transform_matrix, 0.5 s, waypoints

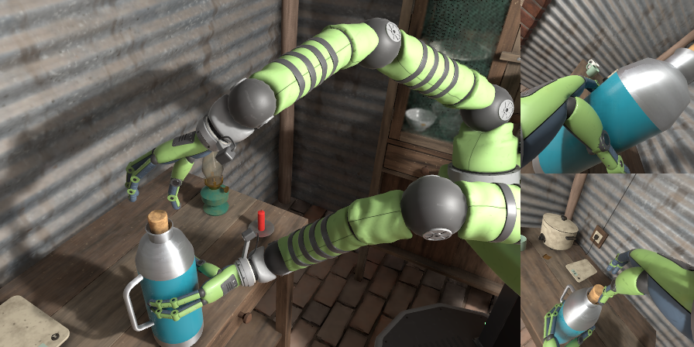R 867 -43 395, 19 -6 -98, 93 -30 20, 66, tips 15 34 146, 23 114 143, 6 115 144. L 901 -63 165, 86 -47 -17, -48 -88 0, 118, tips 16 33 138, 23 -112 143, 6 -112 143. Camera 845 605 899, -18 -80 -58, -97 22 -1
right matrix: 0.308 0.932 0.191 0.867 0.952 -0.301 -0.065 -0.043 -0.003 0.201 -0.980 0.395; gripper: 0.066; thumb: 0.015 0.034 0.146; index: 0.023 0.114 0.143; middle: 0.006 0.115 0.144
left matrix: 0.149 -0.482 0.863 0.901 -0.086 -0.876 -0.475 -0.063 0.985 -0.003 -0.172 0.165; gripper: 0.118; thumb: 0.016 0.033 0.138; index: 0.023 -0.112 0.143; middle: 0.006 -0.112 0.143

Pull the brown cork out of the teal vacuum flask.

right matrix: 0.309 0.944 0.116 0.869 0.951 -0.306 -0.038 -0.043 0.000 0.122 -0.993 0.379; thumb: 0.015 0.033 0.146; middle: 0.006 0.114 0.144
left matrix: 0.157 -0.484 0.861 0.901 -0.081 -0.875 -0.477 -0.065 0.984 0.005 -0.176 0.164; thumb: 0.015 0.024 0.142; index: 0.023 -0.112 0.142
